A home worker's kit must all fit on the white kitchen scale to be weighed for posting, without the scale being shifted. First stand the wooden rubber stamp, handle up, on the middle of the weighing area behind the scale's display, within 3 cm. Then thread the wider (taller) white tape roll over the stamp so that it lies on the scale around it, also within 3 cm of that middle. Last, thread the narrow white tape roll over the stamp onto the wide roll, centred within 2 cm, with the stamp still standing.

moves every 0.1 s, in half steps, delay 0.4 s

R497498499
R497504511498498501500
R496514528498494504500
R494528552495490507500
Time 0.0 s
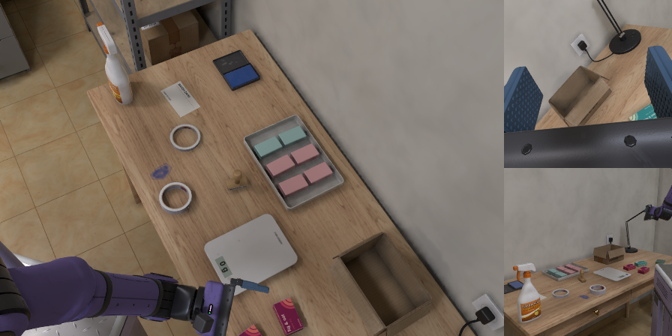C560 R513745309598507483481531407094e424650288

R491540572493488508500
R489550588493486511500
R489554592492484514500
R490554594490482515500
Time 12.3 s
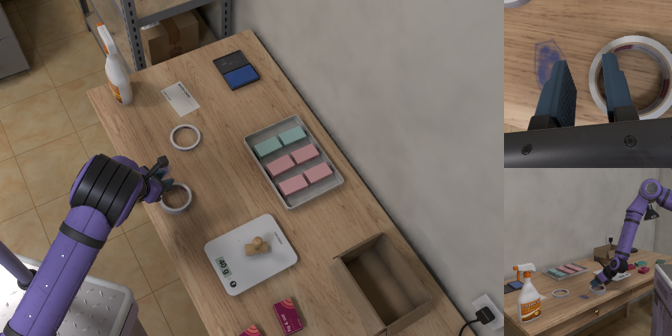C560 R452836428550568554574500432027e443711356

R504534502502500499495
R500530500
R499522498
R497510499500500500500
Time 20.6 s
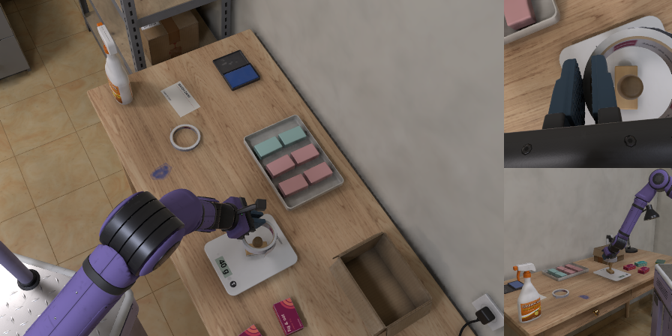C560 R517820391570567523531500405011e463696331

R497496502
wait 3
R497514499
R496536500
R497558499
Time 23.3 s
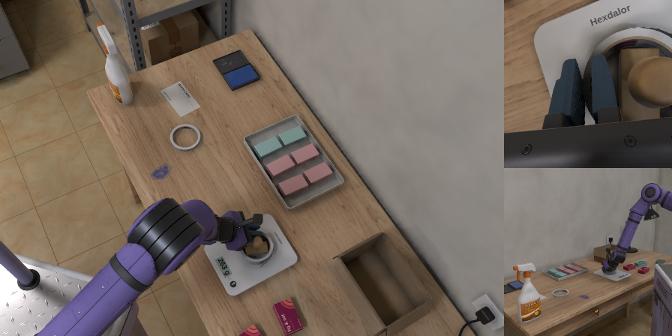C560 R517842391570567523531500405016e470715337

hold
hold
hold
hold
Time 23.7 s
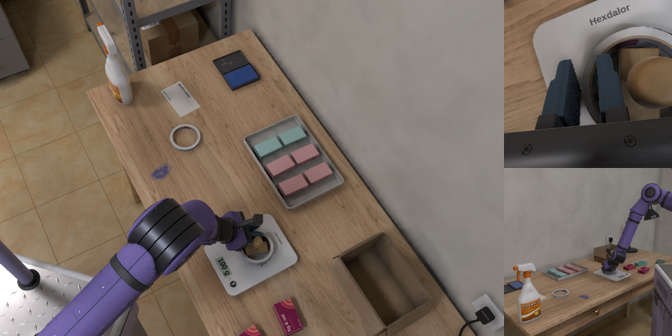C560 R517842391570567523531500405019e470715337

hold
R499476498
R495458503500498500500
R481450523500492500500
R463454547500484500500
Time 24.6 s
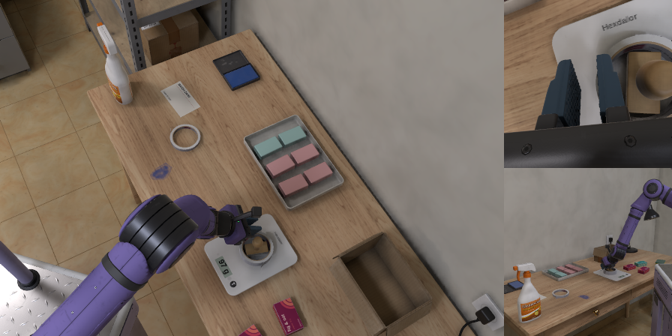C560 R515835393569568525533500406019e468709336

R430500590500468500500
R431502591500468500503
R432504586500470500500
R430504587500470500504
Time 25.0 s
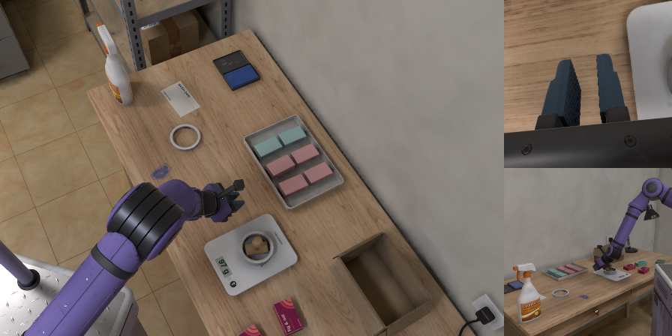C560 R501832413562568539553500415019e462708341

R432504586500470500500
R430506587500470500504
R430506587500470500500
R432504586500470500505
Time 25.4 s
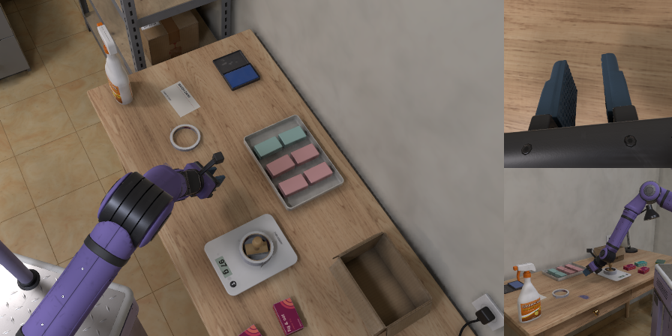C560 R486834433551568552572500430030e456713348

R430506587500468500500
R431506584501470502504
R432506582501472502500
R439504575500474500500
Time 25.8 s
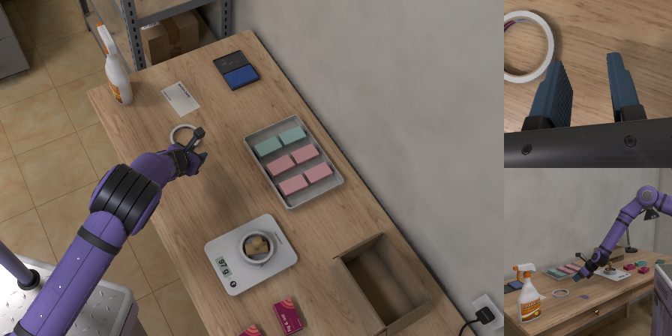C560 R471835452538569562586499448039e450719356

R455502554502480499500
R470502536502486499500
R485498518
R493498504500498500500
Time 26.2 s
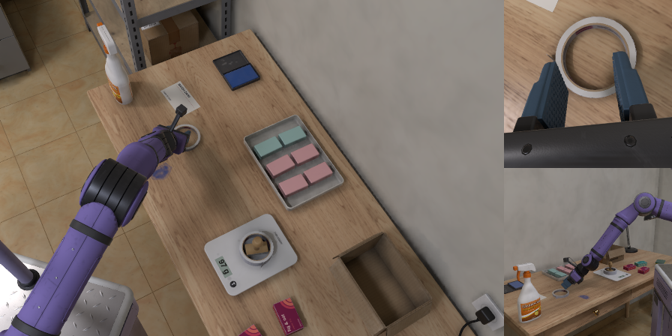C560 R457837471523569569595500468043e442727363

hold
hold
hold
hold
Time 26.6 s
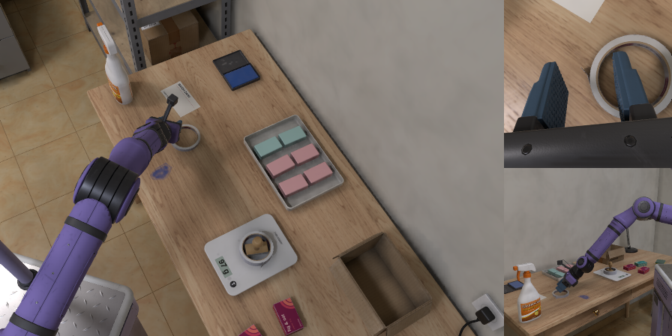C560 R451838478517569571597500476043e438732367

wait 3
R501510502
R500522504
R499534505
R499536505
R499530503
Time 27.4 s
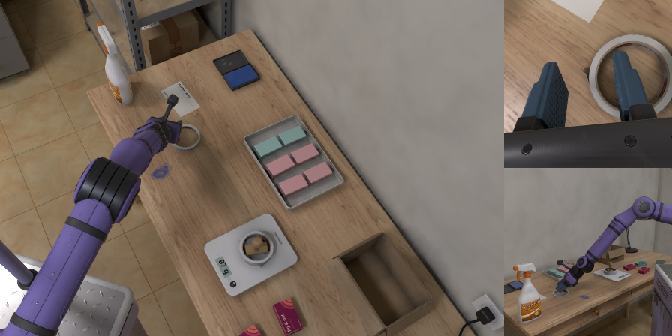C560 R452838478517569571597500476043e438732367

R500520500
R499510498
hold
hold
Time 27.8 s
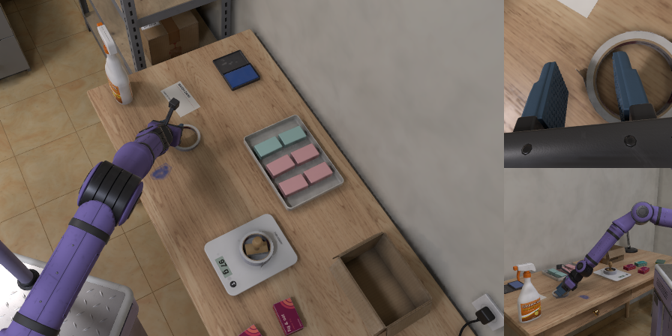C560 R452845479517569570597500476043e438739369

R499496498500500500460
R497496499500500500460
R497498499500500500469
hold
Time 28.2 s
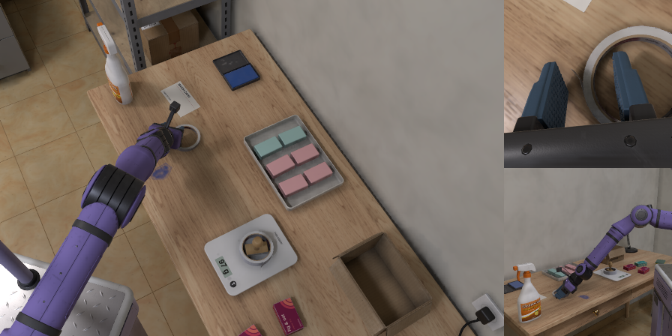C560 R452848479517569571597500476043e439742369

hold
hold
hold
hold
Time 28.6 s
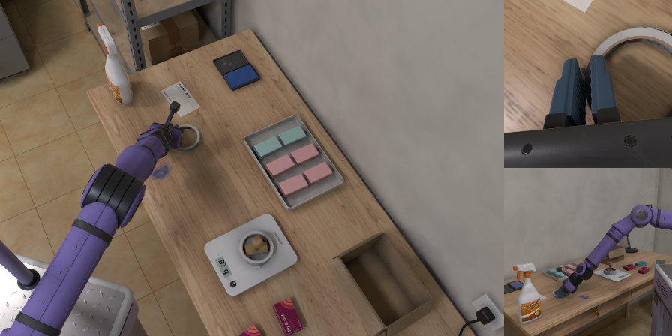C560 R452848479517569570597500476009e439742369

R499480498
R500458496
R506432490500502500500
R515422478500506500500e494422482
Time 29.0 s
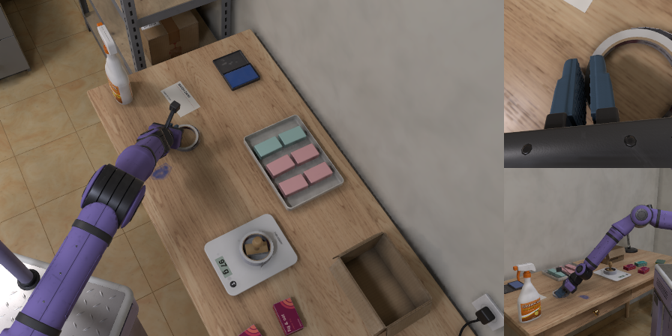C560 R452848479517569571597500476009e439742369

R533434453500514500500e508424474
R549458430500520500500e526434466
R558472417500524500500e535444461
R559476415500524500500e534450459
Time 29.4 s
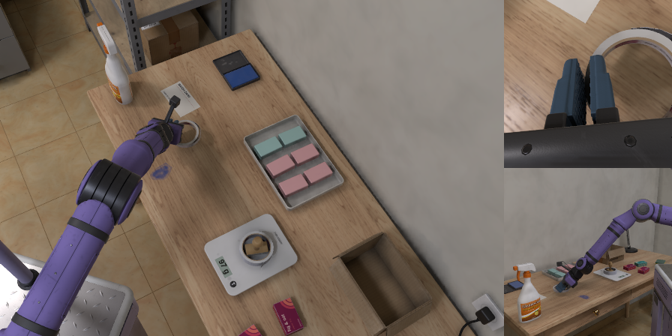C560 R453838478518569570597500475009e438735367

R557480416500524500500
R559480415500524500500
R559480415500526500500
R560480412500526500500
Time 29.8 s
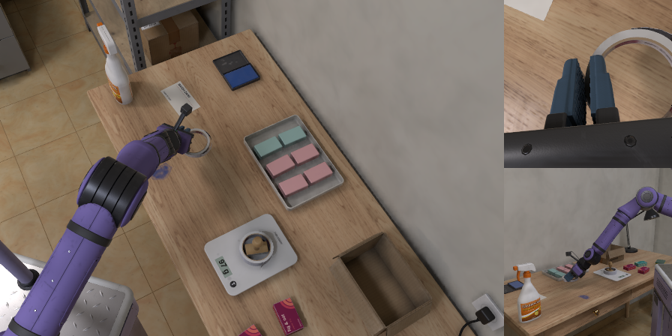C560 R464829462529569567592500460009e444720360

R556480414500524500500
R557478416499524498500
R559478415497526499500
R559480415500526500500
